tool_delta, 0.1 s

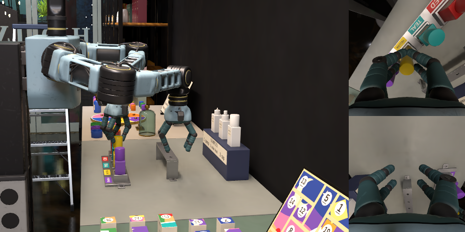R 15 375 1442, 0 100 1, -99 0 -12, 48, tips 18 -32 131, 19 32 131, -19 31 131, -19 -31 131. L -204 391 1615, -8 100 3, 62 2 79, 0, tips 19 7 130, 19 -7 130, -19 -23 131, -19 23 131. Base. Camera 523, 0 19 98, 100 -2 0

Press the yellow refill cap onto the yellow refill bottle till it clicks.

R500500500500500500499t500500500i500500500m500500500r500500500 L498500515500500500500t500497499i500503498m500504499r500496499 B500500500
